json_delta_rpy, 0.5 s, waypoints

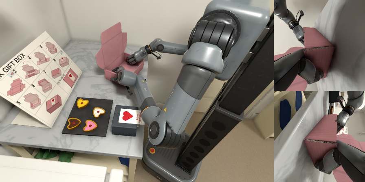R 533 -99 28, 78 -3 -63, 3 100 -1, 6, tips 16 35 123, 24 58 124, 6 59 124, -14 60 122. L 507 126 35, 78 12 -62, -14 99 1, 11, tips 16 -35 122, 25 -63 124, 6 -62 123, -14 -59 121. Base. Camera 33 660 646, 35 -61 -71, -84 -55 6

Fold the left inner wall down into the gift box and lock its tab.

{"right": {"position": {"x": 2.6, "y": -0.7, "z": -12.8}, "rotation": {"roll": 0.1, "pitch": -2.3, "yaw": -0.1}, "grip": 0.00, "thumb": {"thumb_x": 1.0, "thumb_y": 7.3, "thumb_z": -2.0}, "index": {"index_x": 0.0, "index_y": -1.7, "index_z": -0.7}, "middle": {"middle_x": 0.0, "middle_y": -2.6, "middle_z": -0.8}, "ring": {"ring_x": 0.0, "ring_y": -3.4, "ring_z": -1.1}}, "left": {"position": {"x": 4.0, "y": 1.1, "z": -23.7}, "rotation": {"roll": -0.2, "pitch": -1.1, "yaw": -0.5}, "grip": 0.00, "thumb": {"thumb_x": 1.8, "thumb_y": -11.4, "thumb_z": -3.8}, "index": {"index_x": -1.0, "index_y": 8.3, "index_z": -2.2}, "middle": {"middle_x": 0.0, "middle_y": 2.0, "middle_z": -1.0}, "ring": {"ring_x": 0.0, "ring_y": 1.1, "ring_z": 0.0}}, "base": {"forward": 0.1, "left": 0.0, "turn_left": 0.1}}
